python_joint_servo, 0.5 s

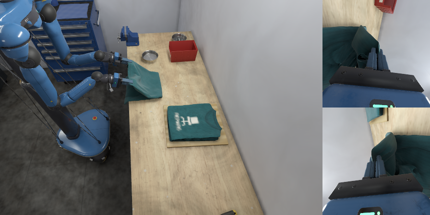R joints -20 -10 124 -27 -49 -64, 552 -125 1058, 94 -2 -34, -34 1 -94, 7. L joints -24 -8 122 -29 -50 -62, 557 92 1059, 94 -2 -33, 33 -1 94, 7. Torso joints 735. Base. Camera 603 -1023 1991, 11 57 -81, 99 -15 3
right.servo_j([-0.348, -0.170, 2.172, -0.467, -0.854, -1.119])
right.gripper.move(0.007)
left.servo_j([-0.421, -0.132, 2.135, -0.503, -0.866, -1.090])
left.gripper.move(0.007)
torso.move(0.735)
base.move(0.000, 0.000, 0.000)

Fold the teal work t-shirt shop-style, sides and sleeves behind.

right.servo_j([-0.408, -0.297, 2.083, -0.775, -0.621, -0.796])
right.gripper.move(0.005)
left.servo_j([-0.480, -0.257, 2.050, -0.804, -0.643, -0.767])
left.gripper.move(0.006)
